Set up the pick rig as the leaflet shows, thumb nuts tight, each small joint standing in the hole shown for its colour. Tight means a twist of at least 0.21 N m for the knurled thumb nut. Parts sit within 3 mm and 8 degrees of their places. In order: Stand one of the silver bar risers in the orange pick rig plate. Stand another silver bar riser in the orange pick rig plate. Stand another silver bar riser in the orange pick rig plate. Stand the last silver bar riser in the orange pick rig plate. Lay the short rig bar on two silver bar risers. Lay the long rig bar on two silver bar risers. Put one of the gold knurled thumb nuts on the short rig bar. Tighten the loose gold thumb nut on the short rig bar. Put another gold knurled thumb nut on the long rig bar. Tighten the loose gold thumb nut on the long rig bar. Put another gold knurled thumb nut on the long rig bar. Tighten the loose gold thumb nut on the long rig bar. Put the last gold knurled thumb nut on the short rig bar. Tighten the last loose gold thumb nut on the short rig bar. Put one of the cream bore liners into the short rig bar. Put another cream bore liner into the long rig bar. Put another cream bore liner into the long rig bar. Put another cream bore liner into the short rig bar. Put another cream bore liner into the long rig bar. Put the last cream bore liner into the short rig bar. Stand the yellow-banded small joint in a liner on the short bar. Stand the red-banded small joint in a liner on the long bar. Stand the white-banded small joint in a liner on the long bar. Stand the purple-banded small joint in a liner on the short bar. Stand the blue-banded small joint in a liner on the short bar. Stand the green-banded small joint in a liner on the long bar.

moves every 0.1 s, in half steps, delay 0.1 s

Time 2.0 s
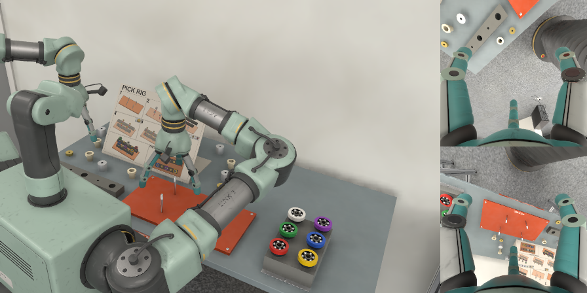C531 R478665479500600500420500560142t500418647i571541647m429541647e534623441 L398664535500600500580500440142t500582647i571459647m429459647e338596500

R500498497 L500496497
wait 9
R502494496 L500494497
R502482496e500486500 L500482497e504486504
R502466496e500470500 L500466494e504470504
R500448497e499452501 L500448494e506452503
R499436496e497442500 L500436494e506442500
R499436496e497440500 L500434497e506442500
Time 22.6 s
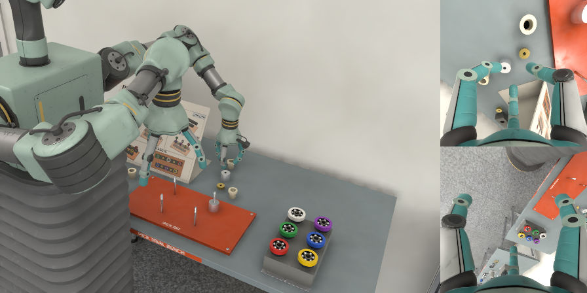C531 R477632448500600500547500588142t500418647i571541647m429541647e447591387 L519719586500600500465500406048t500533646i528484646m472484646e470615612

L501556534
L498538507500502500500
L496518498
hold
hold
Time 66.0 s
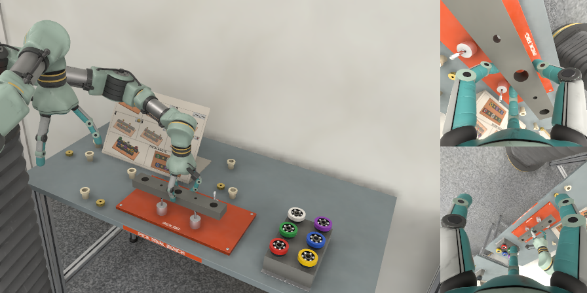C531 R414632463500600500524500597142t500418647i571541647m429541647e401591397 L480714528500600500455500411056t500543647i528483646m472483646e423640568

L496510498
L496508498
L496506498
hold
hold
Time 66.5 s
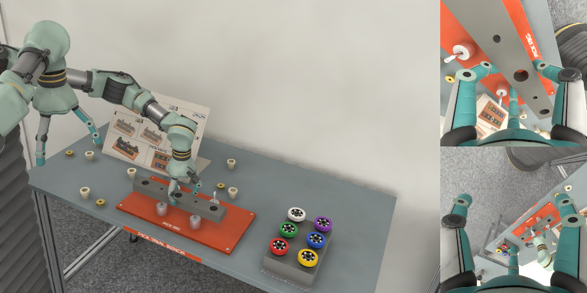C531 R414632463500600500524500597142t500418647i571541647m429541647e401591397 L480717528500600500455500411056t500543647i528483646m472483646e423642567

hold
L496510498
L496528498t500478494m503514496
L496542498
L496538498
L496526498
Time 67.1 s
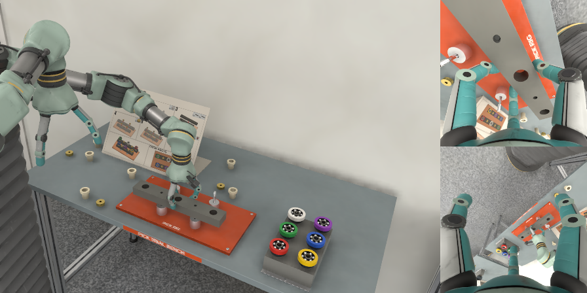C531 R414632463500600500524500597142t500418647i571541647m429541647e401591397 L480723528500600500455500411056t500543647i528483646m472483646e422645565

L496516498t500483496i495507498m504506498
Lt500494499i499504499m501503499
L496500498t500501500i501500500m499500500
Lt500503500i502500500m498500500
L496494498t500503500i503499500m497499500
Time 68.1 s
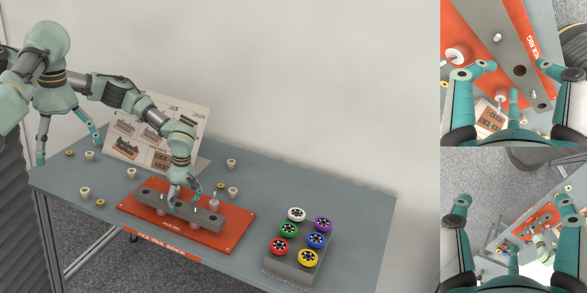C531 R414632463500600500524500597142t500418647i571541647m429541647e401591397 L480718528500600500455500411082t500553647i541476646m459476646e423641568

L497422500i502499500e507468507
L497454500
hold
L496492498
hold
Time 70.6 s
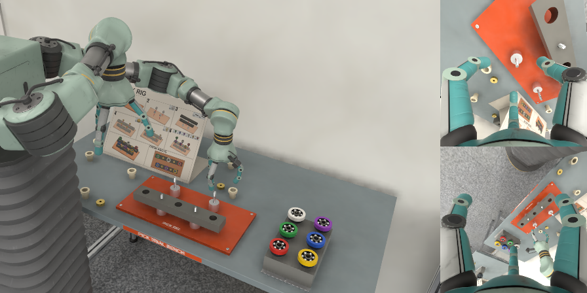C531 R443633478499600500528500596142t500418647i571541647m429541647e426591411 L512707539500600500450500413088t500552647i545474646m455474647e456637583

hold
hold
L500486518500486500500
L501472540500472500500
L499452571500450500500
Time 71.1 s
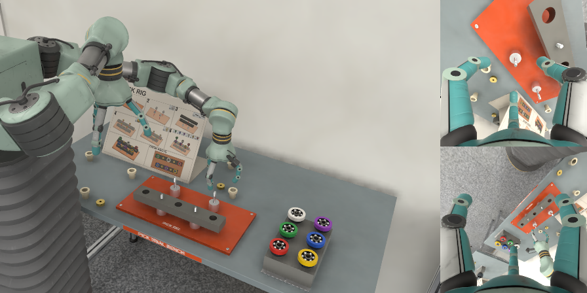C531 R442632477500600500528500596142t500418647i571541647m429541647e426591411 L511706540500600501453500412088t500552647i545474646m455474647e456636585

L497438589500436500500
L498428605500424500500
L497424610500418500500
L497426613500416500500
R497498497 L496426614500416500500
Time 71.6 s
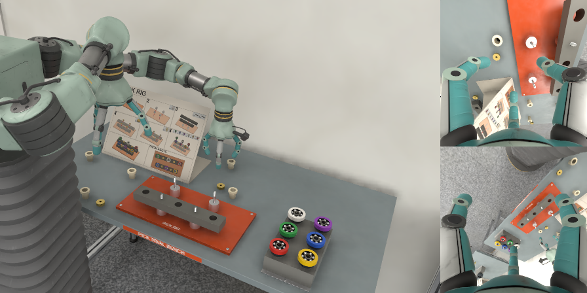C531 R442632477500600500528500596142t500418647i571541647m429541647e425591411 L511692561500600500502500400088t500552647i545474646m455474647e450629599

L494428616500418500500
L491428616501418501500
L490430617501418501500
L486432618501416501500
L481434619501418499500
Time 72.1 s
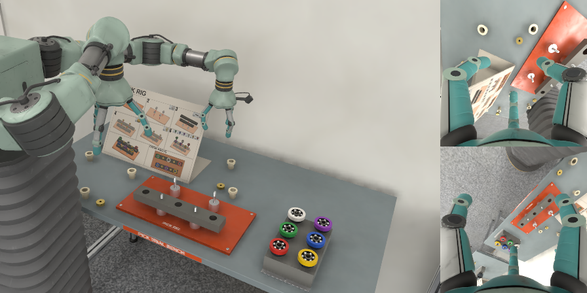C531 R442632477500600500528500596142t500418647i571541647m429541647e425591411 L510678586499600500560500420088t500552647i545474646m455474647e442621610

L476438619501418499500
L471444620501420499500
L464450621500418500500
L456462621501420501500
L447472621501420501500
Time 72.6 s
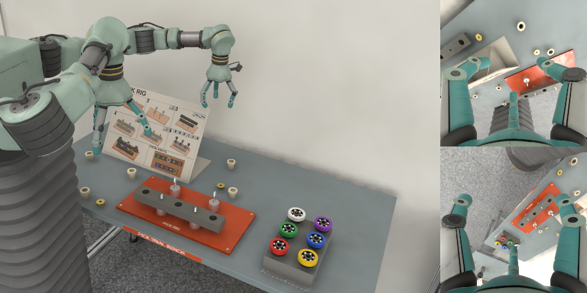C531 R442632477500600500528500596142t500418647i571541647m429541647e425591411 L505666613500600500596500470088t500552647i545474646m455474647e434616619

L439490617501422501500
L431506614500422500500
L425528608500424500500
L421546598501424499500
L419562587501430499500
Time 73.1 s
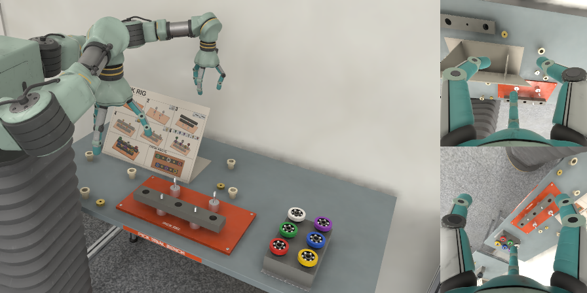C531 R442632477500600500528500596142t500418647i571541647m429541647e425591411 L493666636499600499597501523088t500552647i545474646m455474647e423615627

L418572577500434500500
L415578566500442500500
L412580561500448500500
L408580556500456500500
L404578555500462500500
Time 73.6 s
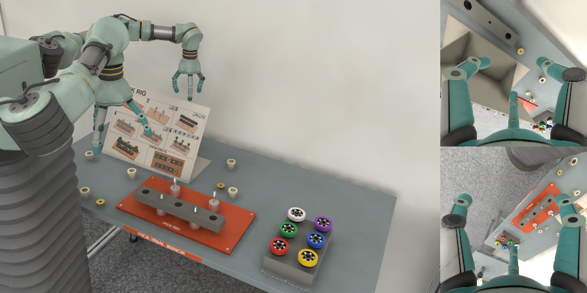C531 R442632477500600500528500596142t500418647i571541647m429541647e425591411 L474684654499600499573501568088t500552647i545474646m455474647e405614636

L401576552500468500500
L397574550501472499500
L397574547501474499500
L397576547500478500500
L400578545500480500500
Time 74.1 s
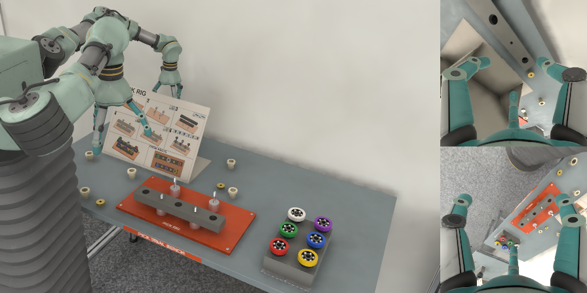C531 R442632477500600500528500596142t500418647i571541647m429541647e425591411 L453701665500600500555501583088t500552647i545474646m455474647e395609639

L403582545500482500500
L415586537500486500500
L429590529500490500500
L455580516501494499500
L477566507
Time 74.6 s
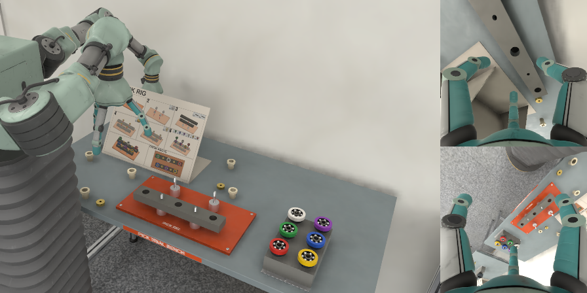C531 R442632477500600500528500596142t500418647i571541647m429541647e425591411 L435718674499600499546501589088t500552647i545474646m455474647e396612639

L493538501
hold
hold
hold
hold
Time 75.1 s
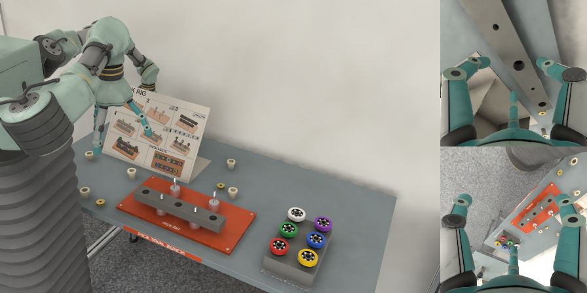C531 R442632477500600500528500596142t500418647i571541647m429541647e425591411 L433727675500600500545500589088t500552647i545474646m455474647e400618637

hold
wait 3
L499498496
hold
L499498496
hold
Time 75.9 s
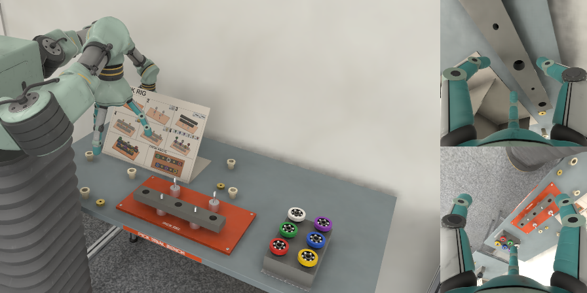C531 R442632477500600500528500596142t500418647i571541647m429541647e425591411 L433728675500600500545500589088t500552647i545474646m455474647e400618637

hold
L499510496
L499524496
L499538496
L500542497t500496500i496502500m503502500
L500538497t500488500i489506500m510506500
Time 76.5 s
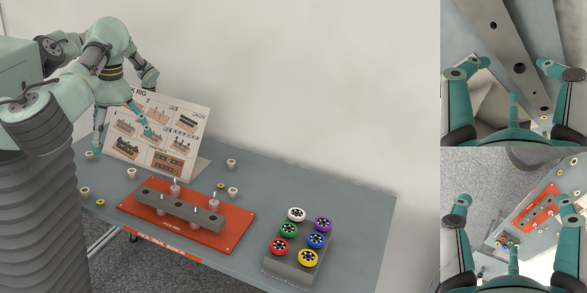C531 R442632477500600500528500596142t500418647i571541647m429541647e425591411 L433733674500600499545501589087t500551647i545474646m455474647e404623636

L499530499t500488500m510506500
L496516498t500488500i490506500m510506500
Lt500499500i499501500m501500500
Lt500495499i496503499m505503499
Lt500489497i489507497m512507497
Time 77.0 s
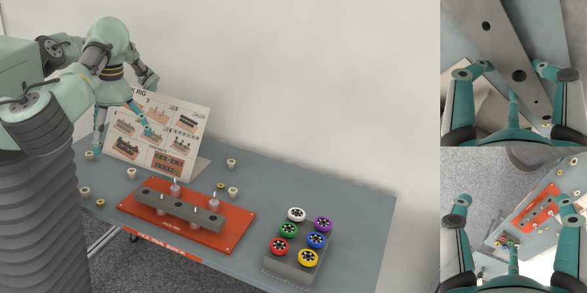C531 R442632477500600500528500596142t500418647i571541647m429541647e425591411 L434738675500600500545500589067t500543647i535480646m464479647e406627634

Lt500483495i482511494m518511494
Li485510495
Lt500479495i486512495m513511495
L497492497i491512496m509511496
L497474497t500480496m508512497
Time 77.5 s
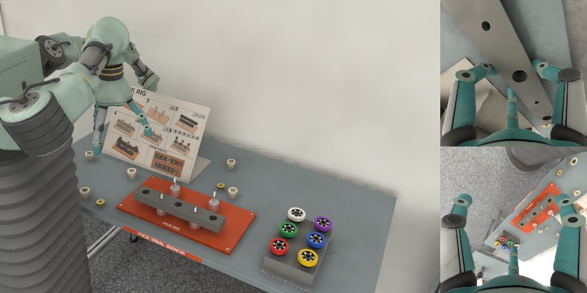C531 R442632477500600500528500596142t500418647i571541647m429541647e425591411 L433738674500600500545500589054t500542646i526481645m474481645e406627634

L502452496i492513497m507512497
L526424496
L553408496500500500500t500480495i493514496m507514496
L581398489i488511495m512511495
L593400483500502500500
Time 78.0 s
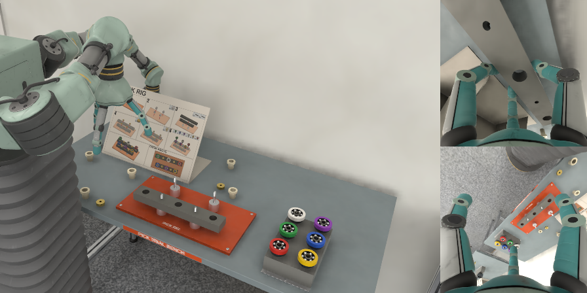C531 R442632477500600500528500596142t500418647i571541647m429541647e425591410 L439727674500600499545501589054t500542647i526481645m474482645e403620636

L597402477
L594404469
L586400460
L576394453
L564388448
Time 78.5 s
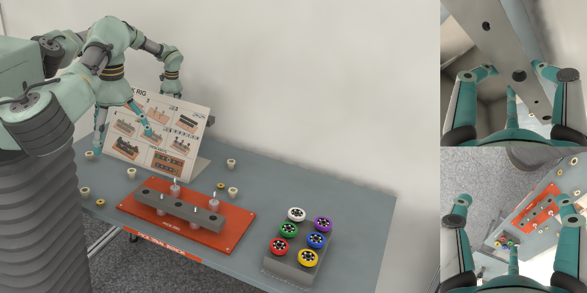C531 R442632477500600500528500596142t500418647i571541647m429541647e425591410 L461705667499600499545501589052t500541647i524481645m476481645e404617636

L552384442
L544382436i491512495m508512495
L536382430
L531384426
L524384422500498500500
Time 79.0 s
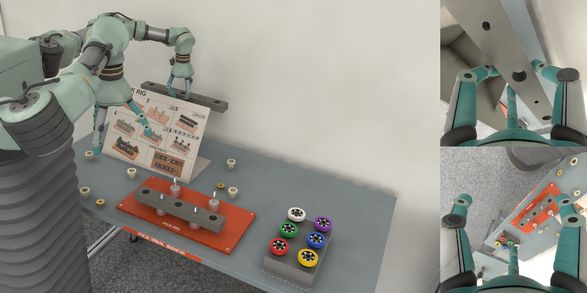C531 R442632477500600500528500596142t500418647i571541647m429541647e425591410 L472681654500600499546501589052t500541647i524481645m477481645e403613636

L517388417
L514390412
L510398404i492513495
L508406396
L504424386
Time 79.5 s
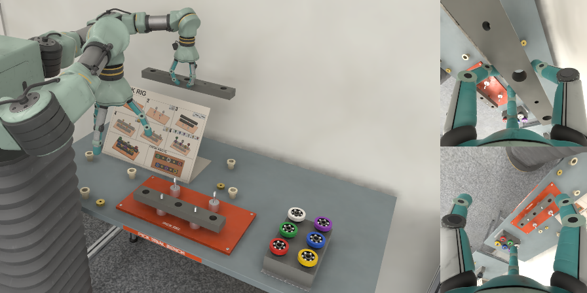C531 R442632477500600500528500596142t500418647i571541647m429541647e425591410 L476660635500600499545501590052t500542647i524481645m477481645e406612636

L502444377
L499474371m507513496
L498502370e536504483
Re503498506 L498532372500502500500e536506483
L499550380i493514496e541510482
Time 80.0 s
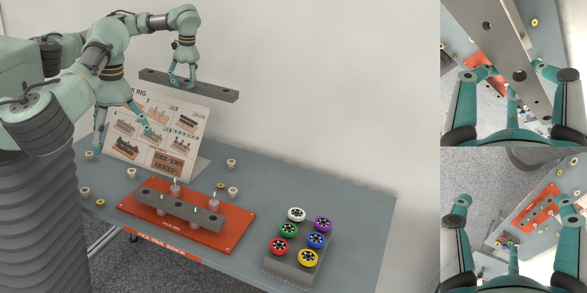C531 R442632477500600500528500596142t500418647i571541647m429541647e425591411 L477656608499600500545501589052t500542647i523481645m476482645e412612633

L502566385e545518478
L503572390e551524473
L507576391e557526467
L511574393
L515574395
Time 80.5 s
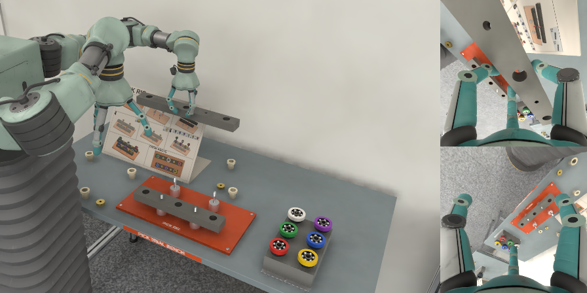C531 R442632477500600500528500596142t500418647i571541647m429541647e425591411 L478671587499600500545501589052t500542647i524482645m476482645e420616629

L517574393
L520572393i493514495m506513496
L522572394
L525572396
L526574398
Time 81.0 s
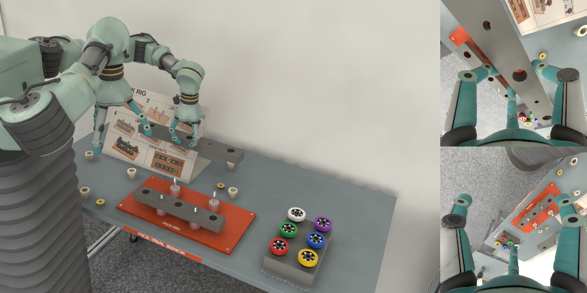C531 R442632477500600500528500596142t500418647i571541647m429541647e425591411 L484691562499600499545501589052t500542647i524482645m476482645e437627615

L524576408
L521576419
L514568444
L507556469
L501532489
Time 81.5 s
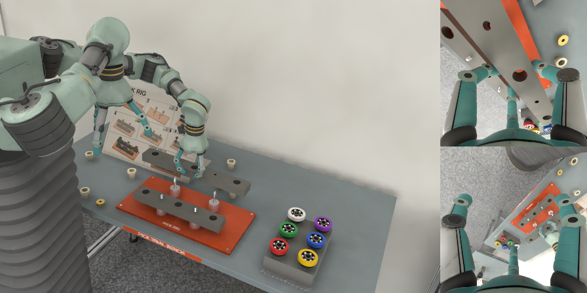C531 R442632477500600500528500596142t500418647i571541647m429541647e425591411 L489707546499600499545501589052t500542647i524482645m476482645e445637603

hold
Li494514496m505514496
hold
hold
L496492498501498499500
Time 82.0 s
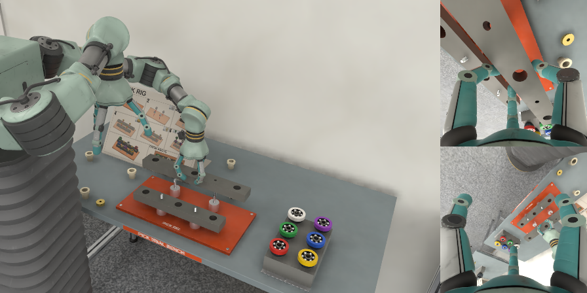C531 R442632477500600500528500596142t500418647i571541647m429541647e425591411 L489710546499600499545501589052t500542647i524482645m476482645e445640601

hold
L496492498
hold
Lt500479494i495514496m505513496
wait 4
L497490500
hold
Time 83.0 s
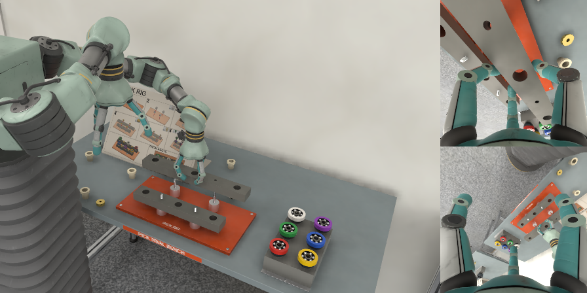C531 R442632477500600500528500596142t500418647i571541647m429541647e425591411 L489710546500600499545501590052t500542647i524482645m476482645e445640601

hold
L497498500501502499500
L499506501504502499500
L499514501i496514496m504513496
L499514501504500499500
L497512500
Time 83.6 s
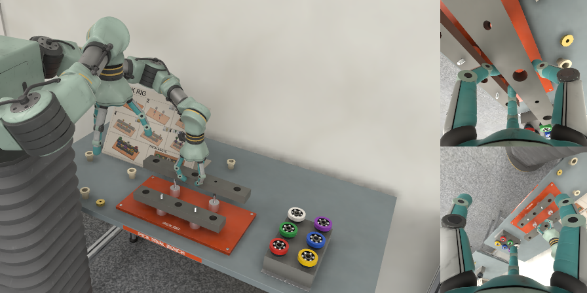C531 R442632477500600500528500596142t500418647i571541647m429541647e425591411 L489713546500600501545499589052t500543647i524482645m476482645e446641600

L497510500
L496510498
L497508497
hold
hold
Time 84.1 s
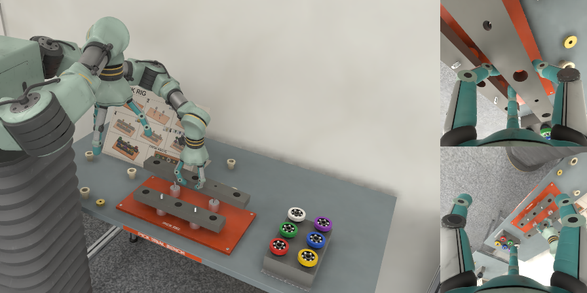C531 R442632477500600500528500596142t500418647i571541647m429541647e425591411 L490716546500600502545499589052t500543647i524483644m476483645e446643599

Li497514497m503513497
L496494501501500499500
hold
hold
L497514500i491509496m510509495
L497534500
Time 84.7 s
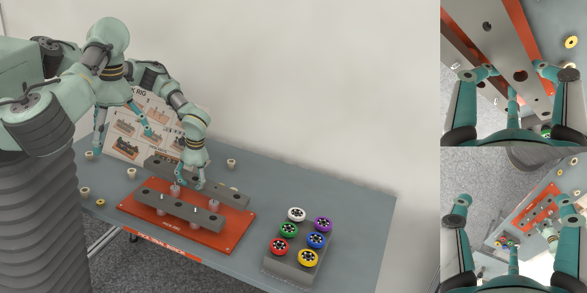C531 R442632477500600500528500596142t500418647i571541647m429541647e425591411 L489717546500600502546498589052t500543647i524483644m475483645e446643599

L494548500
L497546500
L499526499
L497518497500500500500t500485496i493508497m506507497
Lt500495499i498503499m502503499
